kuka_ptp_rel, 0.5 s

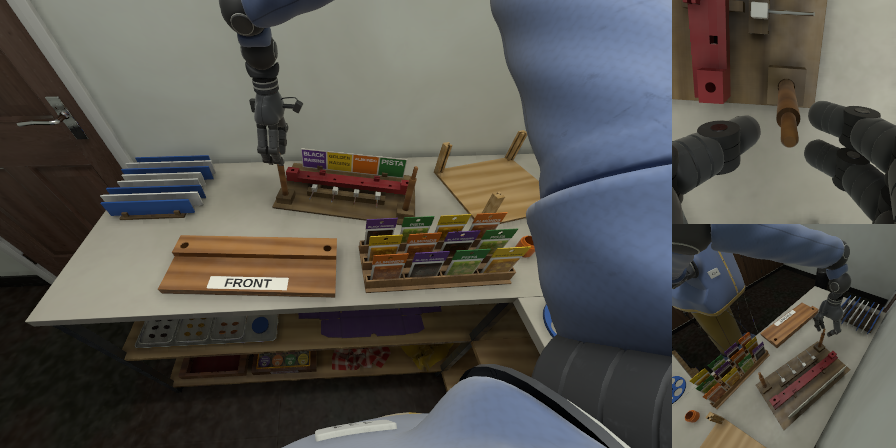R joints 121 18 -127 90 -64 29 8, 845 -90 182, -1 0 -100, -88 48 0, 32, tips 0 -28 176, 15 26 178, -15 26 178. Torso joints 639. Base. Camera 133 -29 634, 64 -21 -74, -32 -95 0

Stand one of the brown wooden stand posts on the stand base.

PTP_REL {A1 -2.19, A2 -0.06, A3 -0.77, A4 0.66, A5 1.92, A6 -2.75, A7 1.09}
GRIP(32.5)
SET_torso({t1 0.9})
